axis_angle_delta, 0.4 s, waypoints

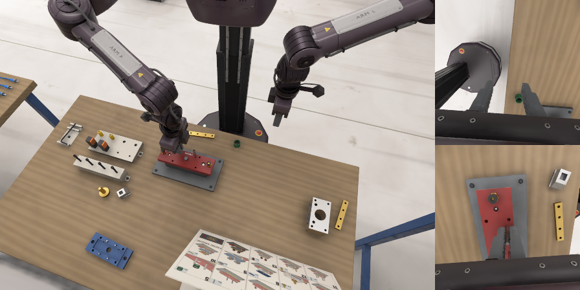R 475 -114 99, 0 0 -100, -99 14 0, 7. L 341 204 171, 0 0 -100, 99 -14 0, 46. Base. Camera 858 110 857, -48 -11 -87, -17 98 -3

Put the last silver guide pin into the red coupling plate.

right position: -0.1 0.0 0.1; rotation: -0.88 -0.48 -0.02 0.5; gripper: 2.0
left position: -0.1 0.0 0.1; rotation: 0.56 -0.82 0.05 0.1
base: 0.0 0.0 0.0
